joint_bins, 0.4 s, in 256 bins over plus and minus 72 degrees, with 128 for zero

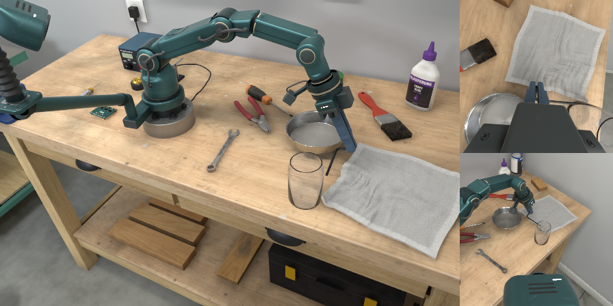R joints 2 60 44 -1 51 1, 497 -57 64, 42 -2 -91, -4 -100 1, 4. Camera 557 -785 640, -34 70 -63, 93 36 -10

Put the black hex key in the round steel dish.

111 116 141 119 138 158 0
